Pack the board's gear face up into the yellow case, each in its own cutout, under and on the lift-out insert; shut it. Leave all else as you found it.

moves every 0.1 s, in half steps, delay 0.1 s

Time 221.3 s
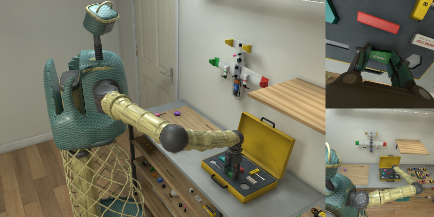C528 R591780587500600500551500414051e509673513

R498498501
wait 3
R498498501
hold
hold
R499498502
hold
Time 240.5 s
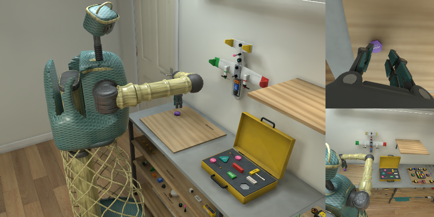C528 R523771782500600499523499403042e542683668

R497516512
R495512505
hold
hold
hold
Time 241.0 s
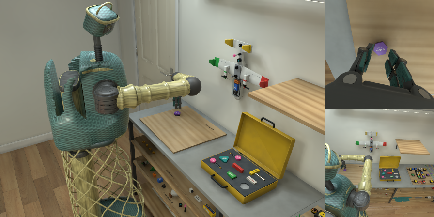C528 R522773784500600500523500403042e541684670

R500500500
hold
R502500499
hold
hold
hold
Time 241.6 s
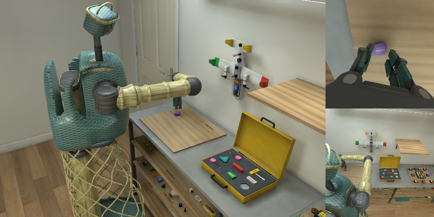C528 R523773784500600500523500403042e541684669

R500522500500498500519
R501544498e496528499
R501556498e495536503
R500554500e495530505
R498542499e496530501
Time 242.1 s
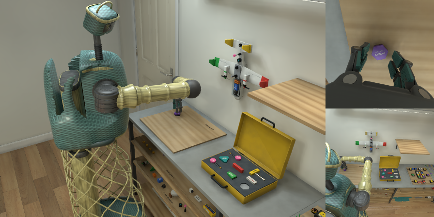C528 R523784784500600500524500403061e540690671

R500524500e498516501
R501514498
R500504500
hold
hold
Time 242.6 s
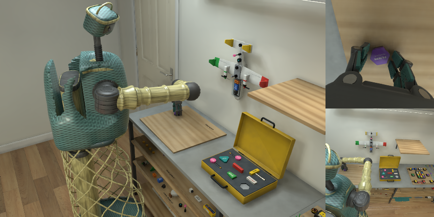C528 R523788784500600500524500403061e539693671

R500500500500500500460
R500500500500500500460
R500500500500500500460
R498500499500500500460
R498496499500500500490
R501476498500500500490
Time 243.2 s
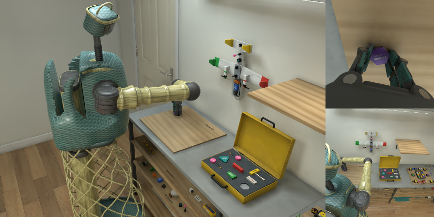C528 R523788784500600500524500403044e539693671

R504452495500500500490
R507434483500502500500e515462475
R511428470e521462462
R517434453e527460443
R524446436499502502500e530462432
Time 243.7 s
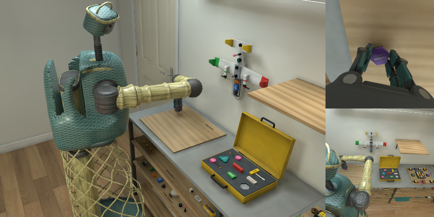C528 R524775780500600500523500403044e543684666

R531460419499504502500
R535474406e532474407
R539482399500504500500e530484400
R538492396e525492399
R540498395498504501500
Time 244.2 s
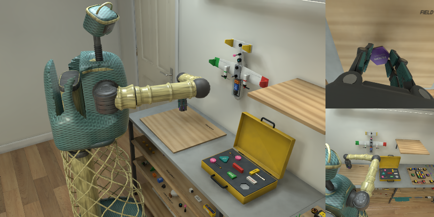C528 R533765758500600501521501402044e551676643

R540502397e516492399
R539500399499504502500
R538502394e506492398
R538502394498504499500e502492399
R538500396e497494399
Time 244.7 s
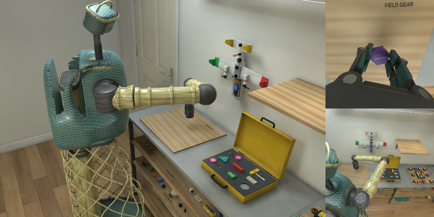C528 R543765730500600501518501402044e555673615

R539498399498502499500e493490400
R539500399500502500500e489492401
R538500396499504502500e485492400
R538500396498504501500e481492405
R538500396498504499500e477496406
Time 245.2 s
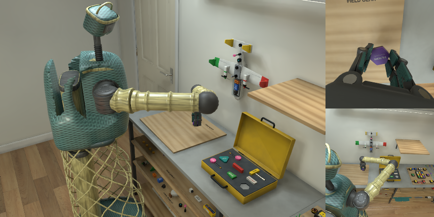C528 R554765702500600501515501401044e552671587

R539500399e473496405
R539498399500502500500e468494406
R537500398500504500500e465496409
R538500396498504499500e464496415
R540498397498504499500e462494421
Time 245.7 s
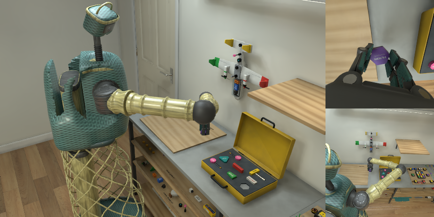C528 R564765674500600501512501401044e544670561

R537502398e458500420
R537500398498502499500e458500428
R538500396498504501500e457500432
R540498397e455500431
R539496399500504500500e454500435
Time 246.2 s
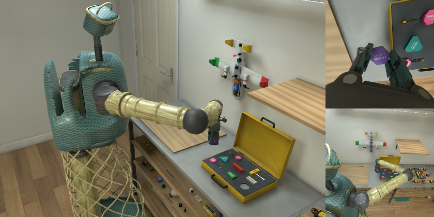C528 R574765646500600500509500400044e533670540

R537500400e453500439
R535502398498504499500e454504443
R537496398e458500451
R537500398498504499500e457500453
R537502398e458502457
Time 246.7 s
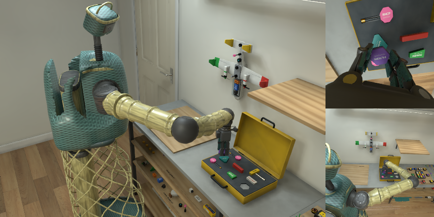C528 R585764618500600500506500400044e520670524

R539500399500504500500e461504462
R539498399e466502467
R536498402498502499500e467502470
R535500406498502499500e474506476
R530504415498504499500e478506481
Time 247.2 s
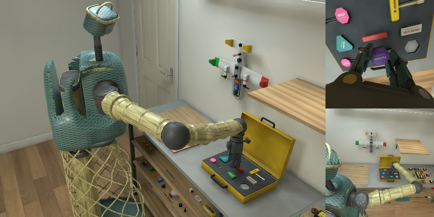C528 R596765588499600501503501400044e509672513

R528506425e482504484
R522510436
R519510447
R515512461
R511512470
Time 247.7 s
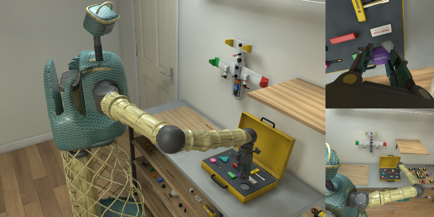C528 R603767571499600500501500400044e506673510

R507514481
R503516488
R501510496
R500502500500502500500
hold
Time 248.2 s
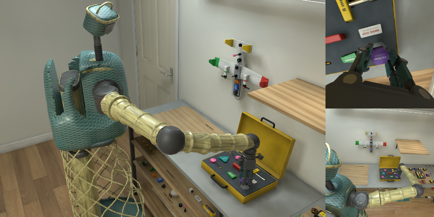C528 R605771565500600500501500400044e506674510

hold
hold
hold
R497498503
hold
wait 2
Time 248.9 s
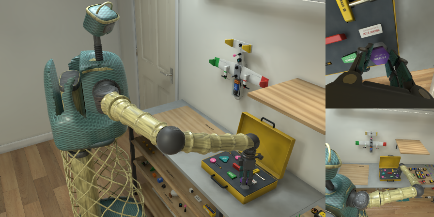C528 R605771566500600500500500400044e506674510

R501508502
R503518505500498500500
R503522505
R501520502e502514501
R498520501
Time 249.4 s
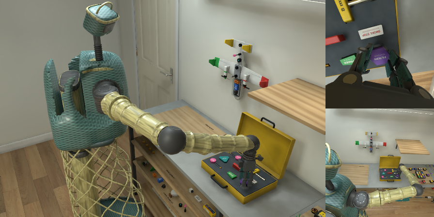C528 R605775566499600500501500400044e507675511

R498520499
R499514502
R499510502
hold
hold
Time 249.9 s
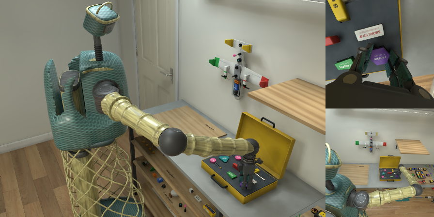C528 R605779566499600500501500400044e508677512

hold
R499498502500500500510
R499498502500500500508
hold
hold
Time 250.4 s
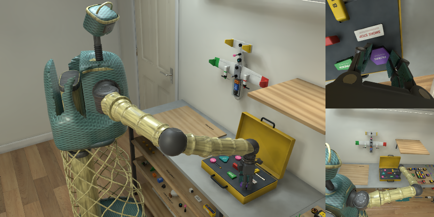C528 R605779566499600500501500400053e508677512

R499488502
R499470502
R501448504501504496500
R501430511505510491500
R504426516508516486500
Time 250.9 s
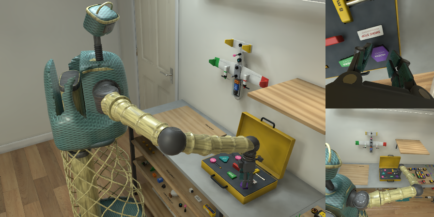C528 R606772567502600501499501400052e505673509

R506434523513522483500e464492473
R509442527516524482500e467498476
R510446530516524480500e471496479
R511446534518526480500e474494482
R510448538520526481500e474500482
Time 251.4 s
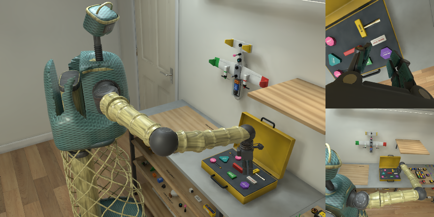C528 R608755573520597512480516403052e497671504

R512450539520524481500
R512452537521524483500
R514454539521522483500
R515452544524522482500
R515452544524522482500
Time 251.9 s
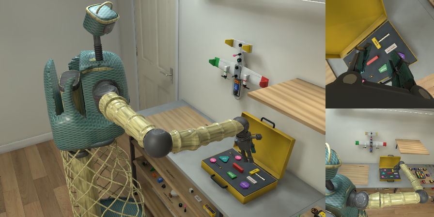C528 R611743582537590522464536414052e493671501

R515452544525522484500
R517454542525520484500
R517456542527520485500
R519458543529520487500
R521458543529518487500
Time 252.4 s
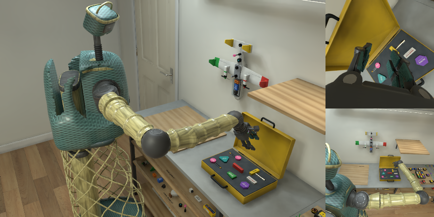C528 R615731593555577532455560433052e491671500

R523458544529516485500
R525458543529516485500e509512505
R527460543530516488500
R529462544530516488500
R531464544526512489500
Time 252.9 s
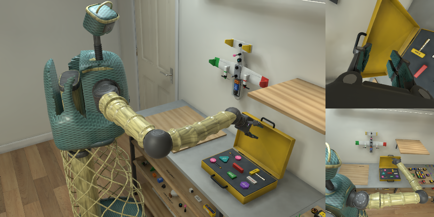C528 R622719605569560541454580460052e493672501

R533464545517506492500
R532470540509504496500
R528476533
R520482524
R514486516
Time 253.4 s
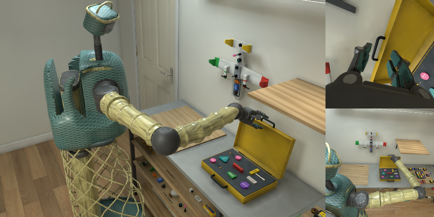C528 R631711615574550544456586475052e501672507

R508492508
hold
hold
hold
R506504508500500500466
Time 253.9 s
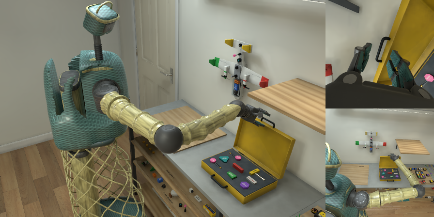C528 R633709617575550544457587475052e504671509

R513510514
R522516519
R527518516
R526518518
R524516519
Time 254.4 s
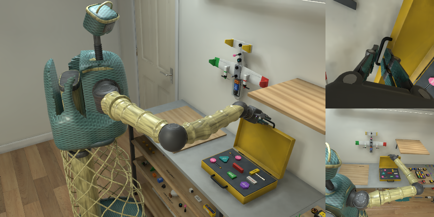C528 R639714621575550544456586475018e509672513

R522514519
R516512517
R507506510
R501500504
hold
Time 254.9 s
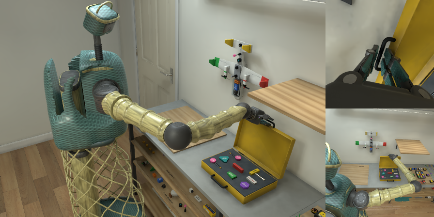C528 R643716624575550544456587475018e513673517

hold
R499500502498500499482
hold
hold
hold
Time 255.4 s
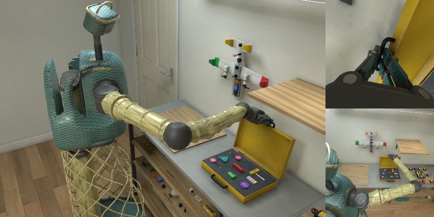C528 R643716624575550544456586476010e513673517

R498496501
R490494497
R478492490
R460488478
R444488470496498499500
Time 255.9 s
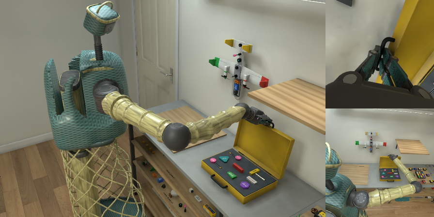C528 R640716623575550544456587476010e512673515

R428490459493498502500
R418494452493500504500
R414502451492500506500
R412510450490500507500
R414518451489500509500e429510457
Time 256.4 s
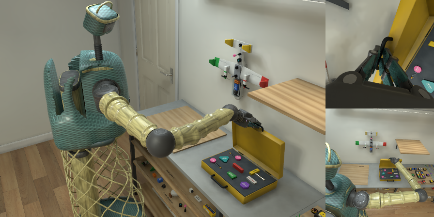C528 R620715611572554544453584474010e496672503

R418526452488500511500
R420536452488498513500
R422542453488498513500
R425550456488500513500
R429556457488500513500
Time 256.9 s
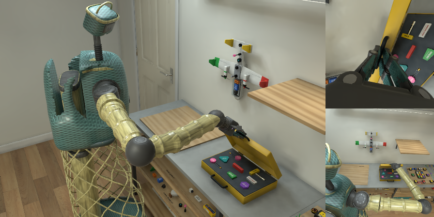C528 R598723598566564540444577469010e476674492

R434564461487500515500
R436568461487500515500
R442576463490500514500
R447580466490500514500
R454582470490500514500
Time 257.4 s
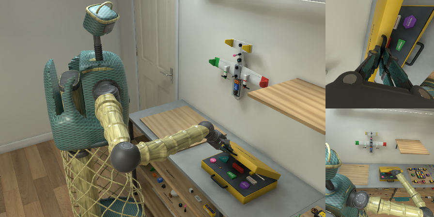C528 R581741587557574534436567463010e462677487

R460586474492500512500
R467584478493500509500
R474580482493500509500
R481570486
R486556490
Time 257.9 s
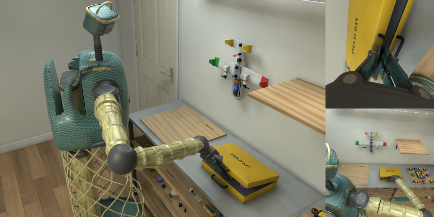C528 R572763582551581530431559459010e459679486

R492544492497502503500
R494536492
R495528495
R497524495
R497524495
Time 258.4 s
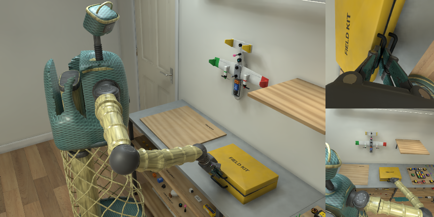C528 R570774581551581530430559459010e461680487

R497528495
R499532498
R499530498498500506500
R499526498
hold
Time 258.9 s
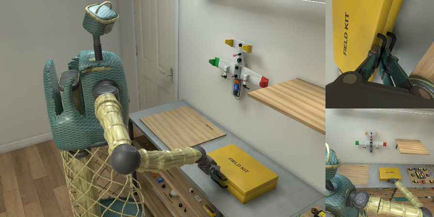C528 R570777581551580530431559459010e462680487

R499518498
R499510498
R499508498
hold
R499508496
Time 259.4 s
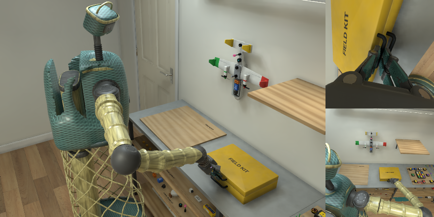C528 R570777581550581530430558459010e462680487

hold
R499508496499502502510
R499508496499502502509
hold
R503500503
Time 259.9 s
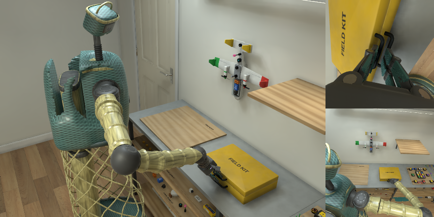C528 R569777580550582529430558459020e462680487

R501498502
R494488498
R488476492
R484470491
R483472493
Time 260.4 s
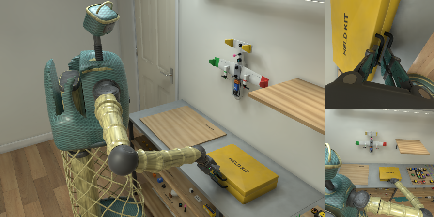C528 R568774579550582529429557459019e460680486

R490482497
hold
hold
hold
R492480498500498500540
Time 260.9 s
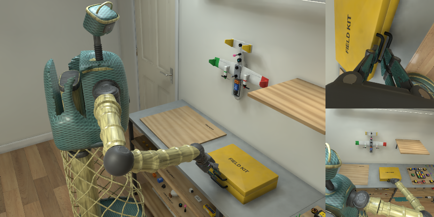C528 R566771578550582529429557459019e456680485

R484456491500500500540
R482432491500500500540
R484418491500500500540
R487414494500500500540e460494493
R493416496500500500540
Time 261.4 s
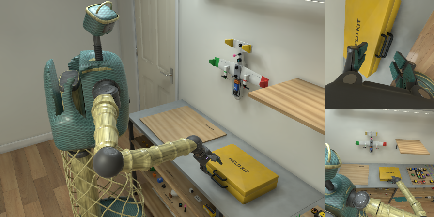C528 R562756576550582529429558459074e446680483

R494434498500500500530
R496454499
R498476499
hold
hold
